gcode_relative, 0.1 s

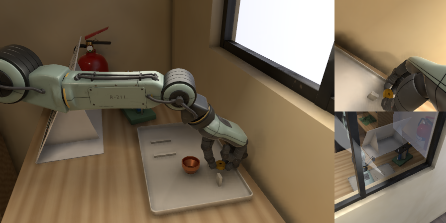R 855 -158 841, 0 0 -100, 100 -10 0, 19, tips 20 35 148, 31 73 150, 7 74 149, -14 52 68. Camera 590 -630 1289, 21 85 -49, 97 -24 0

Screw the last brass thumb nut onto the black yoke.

G91 G1 X0.4 Y0.1 Z9.1 A0.0 B0.0 C0.0 S4.2
